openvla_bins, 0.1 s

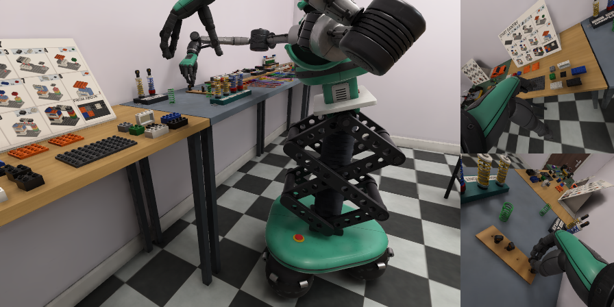R -194 -366 1276, 3 91 41, -34 39 -85, 4, tips 15 37 124, 24 56 125, 6 56 125, -9 40 59, -21 40 53. L -85 -239 587, 4 91 42, 99 1 -12, 96, tips 15 12 123, 21 -106 124, 4 -106 125, -13 -107 122, -28 -104 102. Base. Camera 1042, -3 -91 -41

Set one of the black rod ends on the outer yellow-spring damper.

133 120 114 128 125 127 0 128 128 128 128 128 128 128 128 128 128 128 127 128 128 128 128 128 128 128 128 128 255 128 128 128 128 128 128 128 128 128 128 128 128 128 128 128 128 128 128
